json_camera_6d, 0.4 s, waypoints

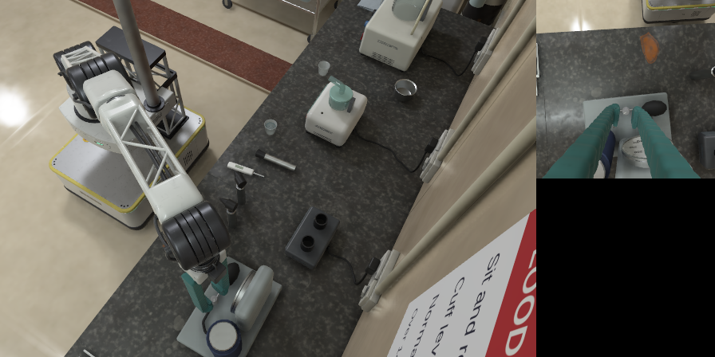R -141 291 1068, -5 48 88, 66 -65 39, 29. Camera 1197, 3 -49 -87
{"arm": {"position": [-0.141, 0.291, 1.068], "rotation": [-0.753, -0.595, 0.281, 0.656, -0.645, 0.391], "gripper": 0.029}}

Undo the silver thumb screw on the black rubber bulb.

{"arm": {"position": [-0.156, 0.240, 1.011], "rotation": [-0.753, -0.598, 0.276, 0.656, -0.646, 0.390], "gripper": 0.029}}
